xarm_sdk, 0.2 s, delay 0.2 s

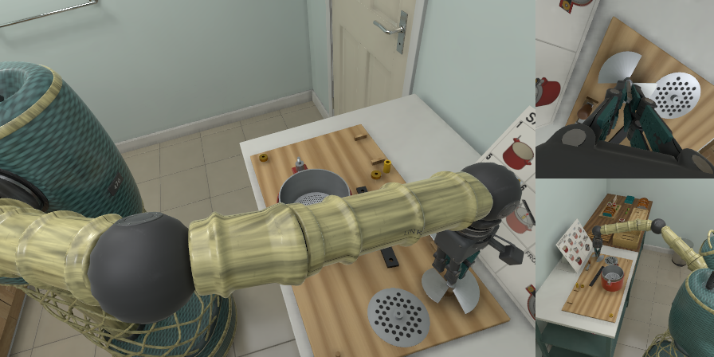R 971 -148 92, 0 0 -100, -82 -58 0, 9. Camera 758 -513 747, -21 67 -72, 98 13 -16
arm.set_servo_cartesian([971.5, -147.8, 91.9, 179.9, 0.0, -54.8])
arm.set_gripper_position(71)

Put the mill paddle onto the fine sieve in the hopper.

arm.set_servo_cartesian([965.7, -143.5, 126.3, 180.0, 0.1, -54.8])
arm.set_gripper_position(0)
